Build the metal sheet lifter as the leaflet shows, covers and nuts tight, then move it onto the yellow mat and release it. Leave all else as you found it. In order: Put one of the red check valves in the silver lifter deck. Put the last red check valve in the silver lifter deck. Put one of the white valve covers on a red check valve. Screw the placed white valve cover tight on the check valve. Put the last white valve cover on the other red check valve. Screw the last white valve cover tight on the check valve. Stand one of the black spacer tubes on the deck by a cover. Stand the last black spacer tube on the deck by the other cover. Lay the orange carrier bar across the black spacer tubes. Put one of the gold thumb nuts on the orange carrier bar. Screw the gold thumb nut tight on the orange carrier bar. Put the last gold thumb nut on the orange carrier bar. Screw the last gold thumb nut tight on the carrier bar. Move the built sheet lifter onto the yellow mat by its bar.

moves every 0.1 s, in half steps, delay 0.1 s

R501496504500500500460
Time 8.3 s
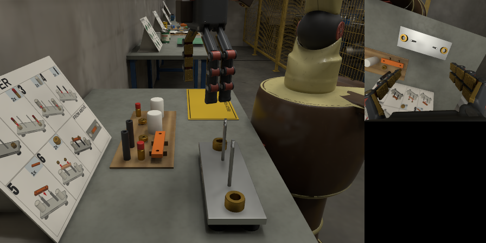C524 R509540378499600500533500406132e575420442

R492496512500504500460
R477496526500508500460
R459498544500512500500
R442502560500518500460
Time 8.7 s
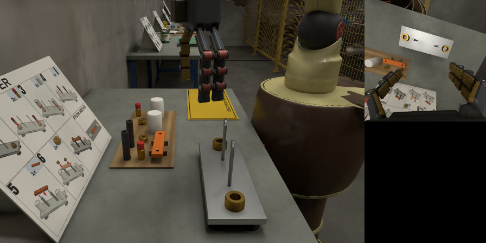C524 R505540381499600500529500404126e574420443

R430508571500522500460
R426514574500524502460
R428522573500522502460
R432528570500522502460
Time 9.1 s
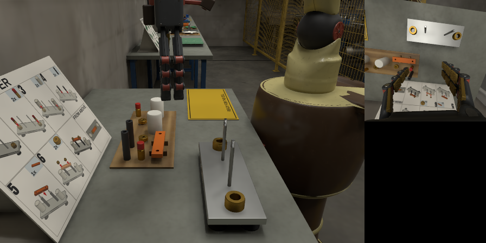C524 R490543395500600500514500401091e568422446

R435540568500522502460
R438554563500520502461
R449568554502516502500
R462578539502512502500
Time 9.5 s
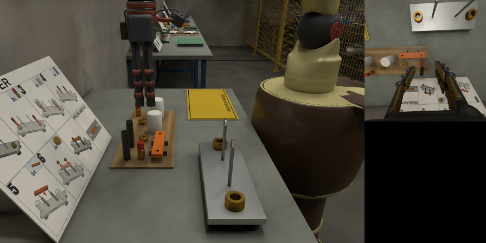C524 R476553408500600499499499400054e558426448

R477572526500508502500
R493560514
R499534506
R503512503
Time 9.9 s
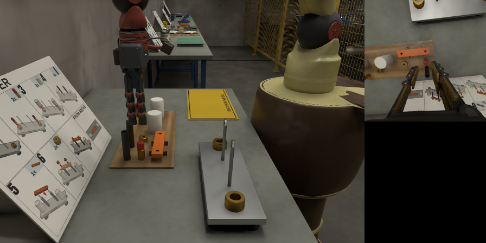C524 R472567413500600500494500400038e548433447

hold
hold
R500498502
hold
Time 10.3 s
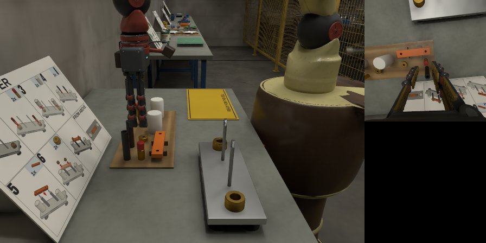C524 R472568413499600500494500400038e548434446

hold
R503494503
hold
hold
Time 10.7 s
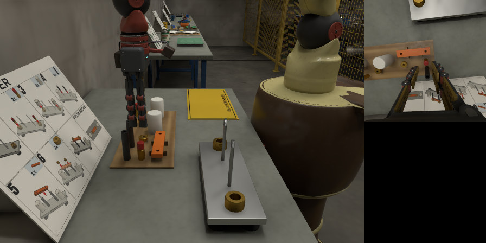C524 R472568413499600500494500400038e548434446

hold
R500500502
R498518500500504500500
R496540499500506500500
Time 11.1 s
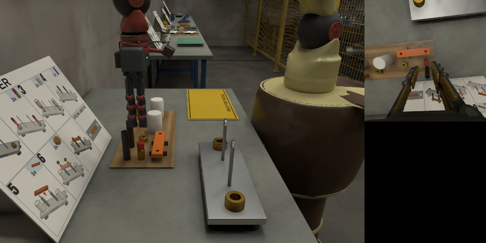C524 R472568413499600500494500400038e548434446

R496566499500506500500
R496578501500506500500
R500570502
R503550503
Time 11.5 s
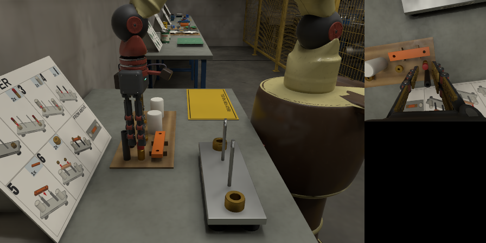C524 R470583412500600500489500401038e541440443

R503522503498500502500
R503504503
hold
R502498502500500500472
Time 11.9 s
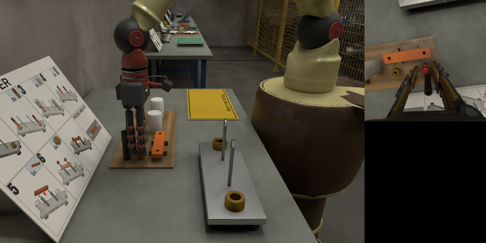C524 R471588412499600500489500401038e538444442

hold
hold
hold
hold
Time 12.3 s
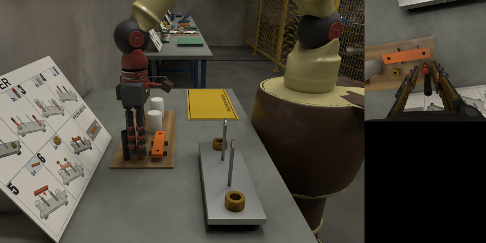C524 R471588412499600500489500401034e538444442

hold
hold
hold
hold
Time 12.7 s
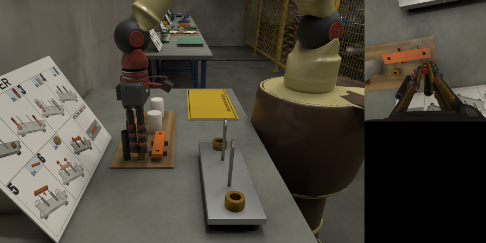C524 R471588412499600500489500401018e538444442

hold
hold
hold
R501496504
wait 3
R504472501
R507448496
R518426482
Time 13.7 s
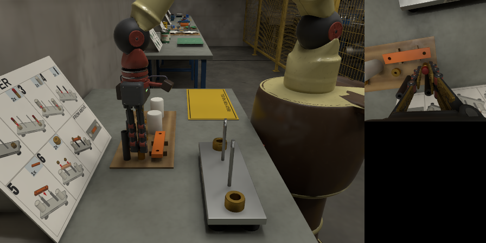C524 R471587412499600500489500401018e539443443

R535420466500498500500
R550424448500496500500
R562438437500494500500
R568450430500494498500
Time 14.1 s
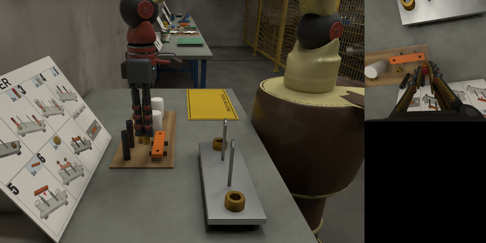C524 R477571405498600500490500400018e549434443

R570458427500496498500
R572466427500496498500
R572470427500494498500
R573476424500494498500
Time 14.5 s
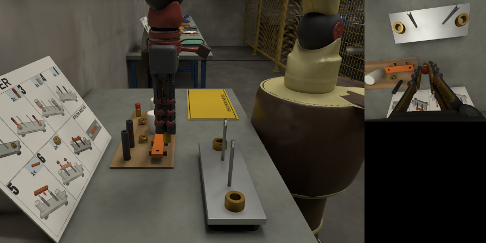C524 R492563390498600501494500400018e560429438

R575482424498494498500
R577488422498494498500
R577492422
R575502424500496498500
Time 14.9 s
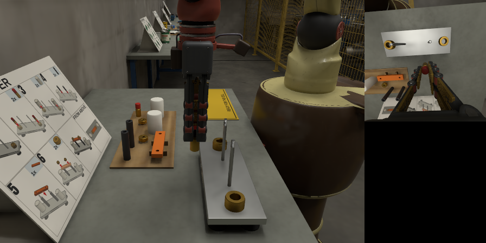C524 R508559373499600500498500400018e568428433

R572512427500494500500
R559526442
R542536458498498498500
R522544481
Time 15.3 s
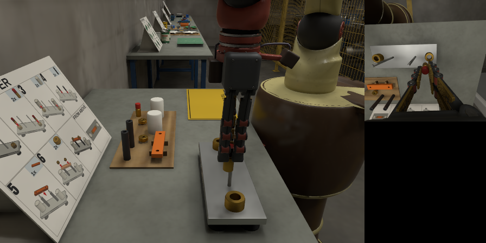C524 R522562358498600501501501400018e572430425

R505542497
R501526504
hold
hold
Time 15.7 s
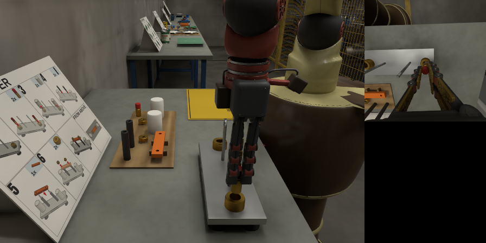C524 R525571355500600500502500400018e570434421

R503496503
R500498502
R500504502
R500508502
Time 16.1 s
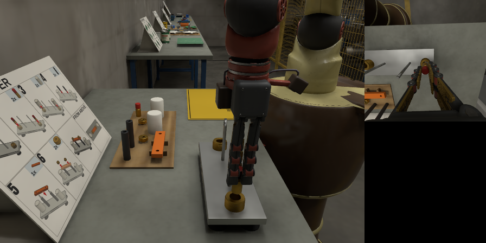C524 R525571355499600500502500400018e571433421

R501508504
R501506504
R503508503
R503510503
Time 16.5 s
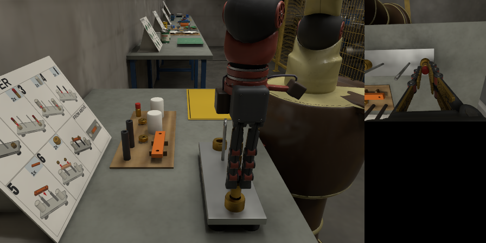C524 R525573355499600500502500400018e570434420

hold
hold
hold
R501506504
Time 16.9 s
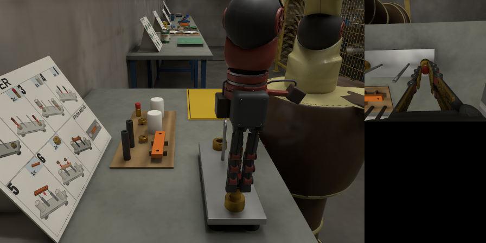C524 R525575355499600500502500400018e569435419

R501514504
R500518502
R502514502500498500515
R502506502500498500514
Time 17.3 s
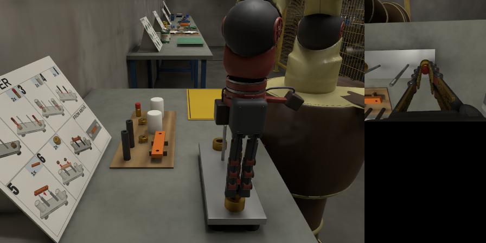C524 R525579355499600500502500400018e568437418

hold
hold
hold
hold
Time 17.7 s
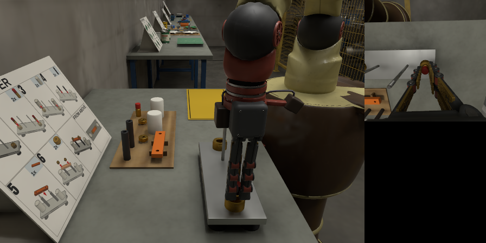C524 R525579355499600500503500400022e568437417

hold
hold
hold
R501496504
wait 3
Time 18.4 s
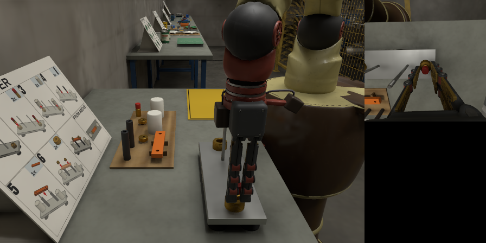C524 R525579355499600500502500400032e568437417

R502474502
R500448502
R500420502
R501408506500502500500
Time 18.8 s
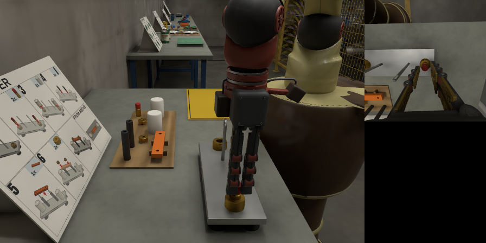C524 R525573355499600500502500400032e570435419

R495404515500504500500
R487416534500506500500
R472434557500512500500
R458450581500518500505
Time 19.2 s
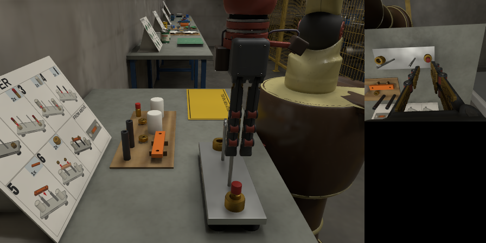C524 R523555359499600499499499400032e575427428

R453466594502520500500
R454476598502522500500
R455484600502522500500
R454490598502522500503
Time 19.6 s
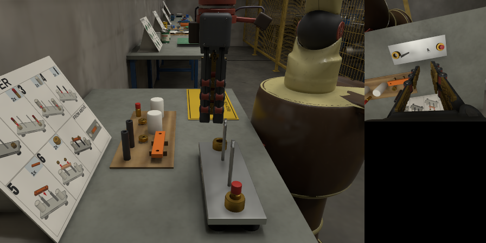C524 R513548379499600499484499401032e575422440

R455496600502522502500
R453500601502522502500
R453502601502522502500
R453502601502522500500
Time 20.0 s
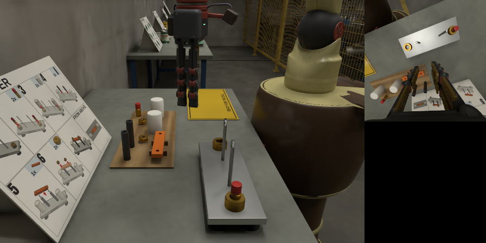C524 R503548399499600500468499405036e574420449

R453506601502520500500
R453508601500520502500
R453512601502522502500
R452514599502522502503
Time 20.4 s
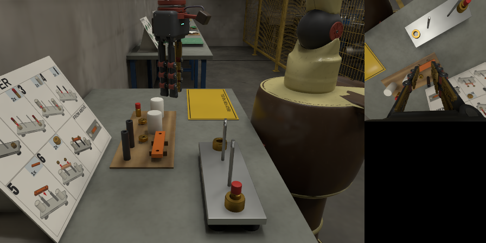C524 R492550420500600499454499411035e571420455

R452516599502522502500
R452518599502522502500
R454518598502520502500
R454522598502520502500
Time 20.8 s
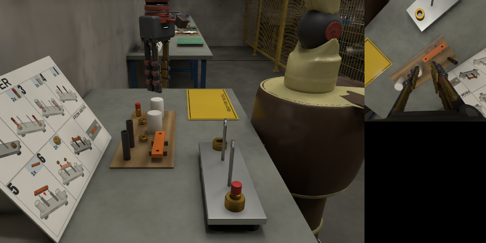C524 R482553440500600500441500420035e565422461

R454524598502522502500
R452526599500522502500
R454530596500520502500
R455534594502520502500
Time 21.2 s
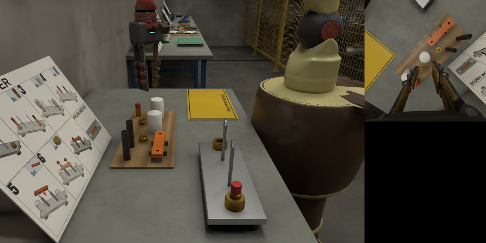C524 R472559460500600500429499430038e557426467

R455538594502520502500
R456542590502520502500
R461550582502518502500
R465556573502516502500
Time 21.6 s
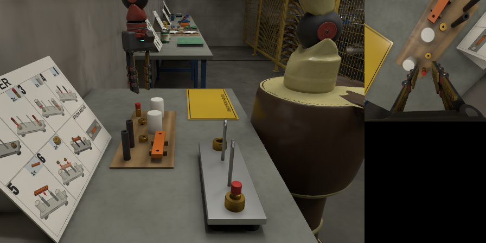C524 R463568479500600500420500441038e546432475

R476554550502512502500
R490544527
R498524509
hold
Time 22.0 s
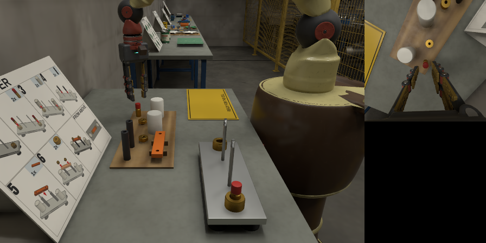C524 R458578489500600500416500446038e537440480

hold
hold
hold
R502500498
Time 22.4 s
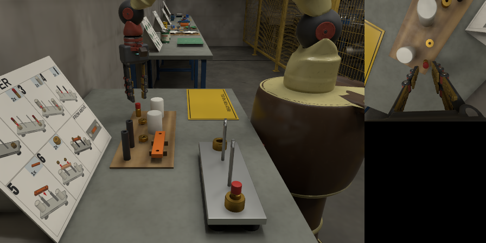C524 R458578489499600501416500446038e537440480

R501500496
R503498495
hold
hold
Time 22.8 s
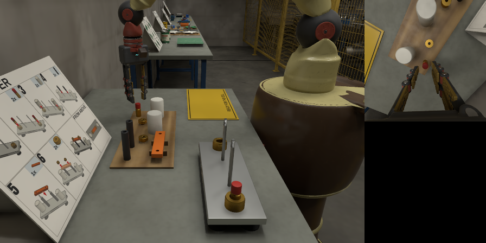C524 R458579489500600501416500446038e536440480

hold
R502516500500502500496
R502536500500502500493
R502544500
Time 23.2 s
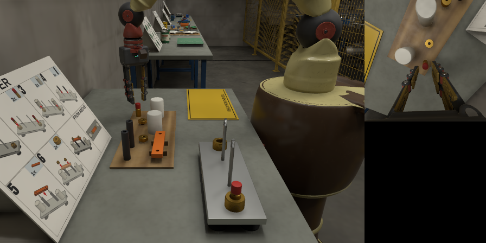C524 R458581489500600501415500447038e536441480

R502532500
R504516499
hold
hold
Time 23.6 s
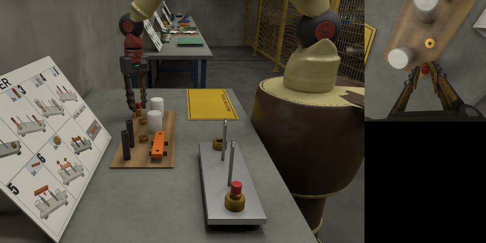C524 R458588489500600501415500447031e532445480

R502496498500500500479
hold
hold
R504496499
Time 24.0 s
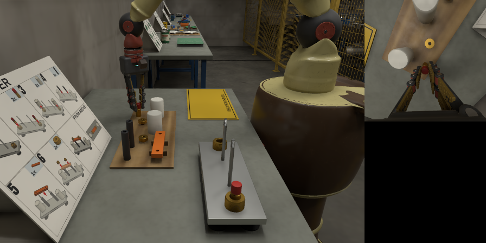C524 R458588488500600501415500447019e532445480

hold
hold
R502496500
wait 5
R504494499
hold
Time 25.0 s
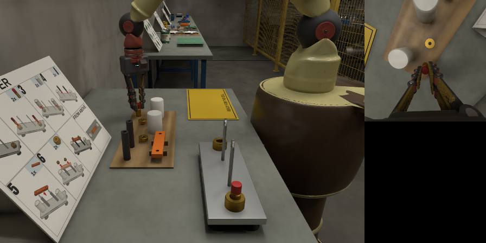C524 R458588489500600501415500447018e532445480

hold
hold
R502472498
R503448495500498500500
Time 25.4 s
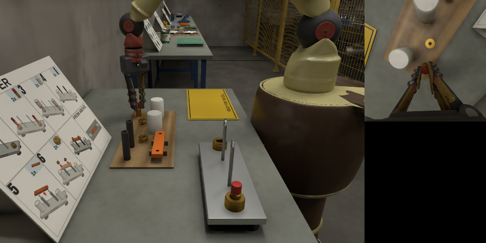C524 R458587489500600501415500447018e532445480

R513428487500494502500
R529428473500490500500
R544432449500482500500
R560446429500476498500
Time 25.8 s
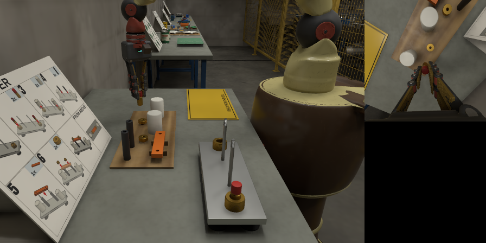C524 R462574485499600501418499442018e540437478

R572460419500472498500
R576468418500470498500
R576474418500470498500
R576478416498470498500
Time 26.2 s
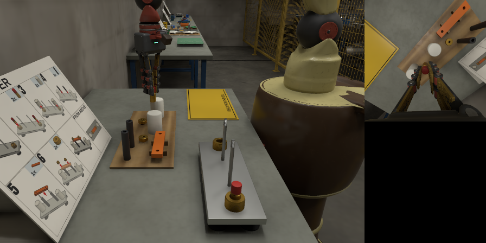C524 R476566468498600502432500427018e554428471

R577484413498468498500
R578488415498468498500
R578490415500468498500
R578492415498468498500
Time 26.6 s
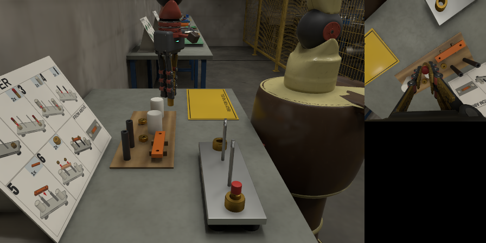C524 R492563450498600501450500413018e566423465

R578496415498468498500
R578500415497470497500
R578504415497470497500
R576508418498470498500
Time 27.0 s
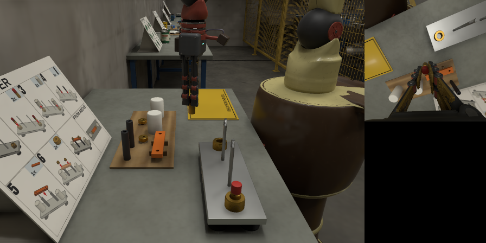C524 R508563432498600501471501404018e576420460

R573516420498470498500
R568522426498472498500
R551530446498478498500
R533532466498486498500
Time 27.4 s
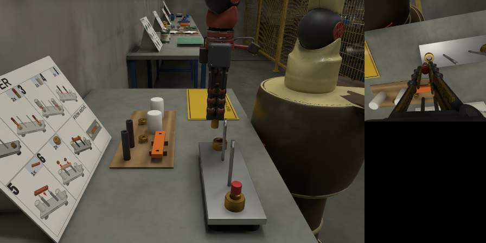C524 R523567415498600501491501400018e581420455

R515520486
hold
R501498504
hold
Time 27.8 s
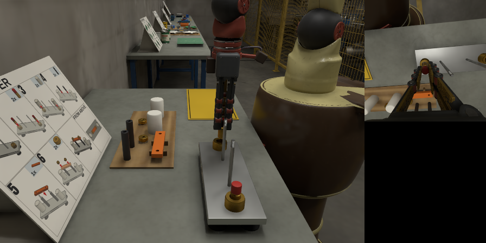C524 R525571412499600500496500400018e580421452

hold
hold
hold
R499498504
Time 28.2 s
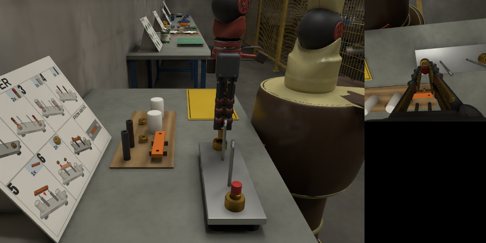C524 R525571412499600500495500400018e579422452

hold
hold
hold
R501500504
R499504504
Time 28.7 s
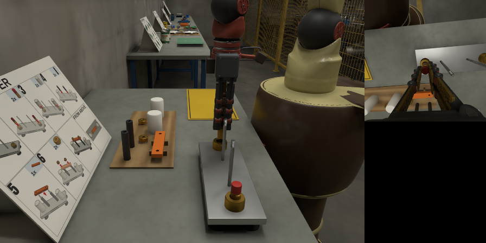C524 R525571412499600500495500400018e579422452

R497508505
R498508502
R500508502
R502508502
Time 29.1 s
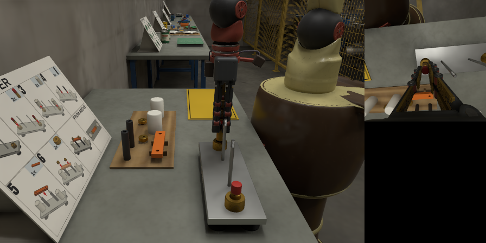C524 R524574413499600500495500400018e578423451

R503504503
hold
hold
hold
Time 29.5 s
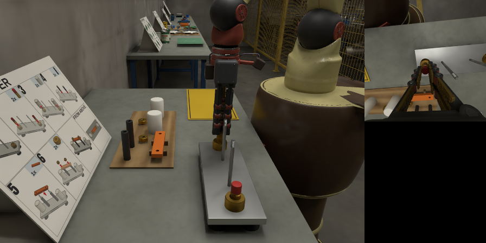C524 R525575413499600500495500400018e577423450

hold
R500506502
R500516502
R500518502
R503514503500500500514
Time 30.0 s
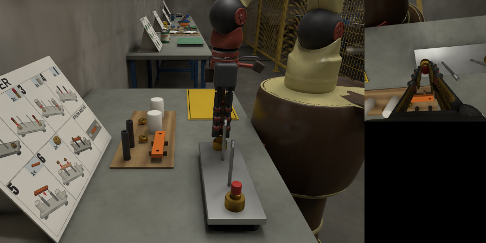C524 R524577412499600500495500400018e575424449

R503506503
hold
hold
hold
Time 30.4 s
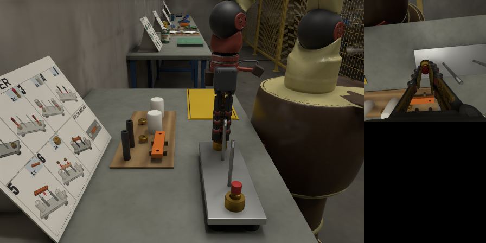C524 R525579413499600500495500400019e574425448

hold
hold
hold
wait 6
R501474504
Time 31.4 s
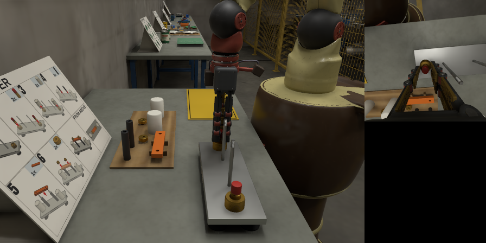C524 R525579413499600500495500400032e574425448

R499448506500498500500
R492430520500492500500
R480428537500486500510
R462440562500476500500
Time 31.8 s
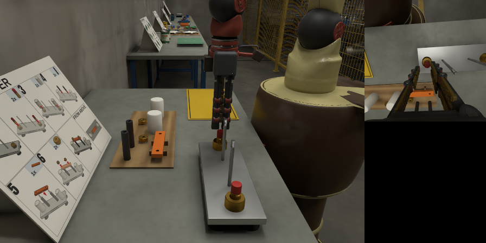C524 R523569415499600500499500400032e580421453

R446454582500468498518
R441470593500464498500
R438480598500462500524
R440490599502462502500
